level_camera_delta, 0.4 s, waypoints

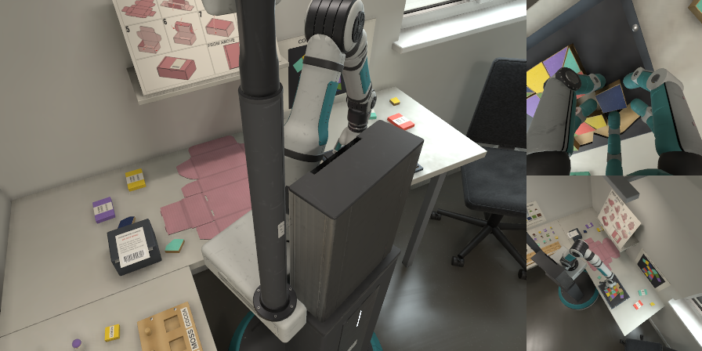R 256 855 959, 0 100 0, -54 0 84, 48, tips 0 -32 147, 31 -10 147, 19 26 147, -19 26 147, -32 -10 147. Base. Camera 1688, -4 68 73, 100 6 0

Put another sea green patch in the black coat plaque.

R498501500500500500499t500500500i500500500m500500500r500500500l501500500
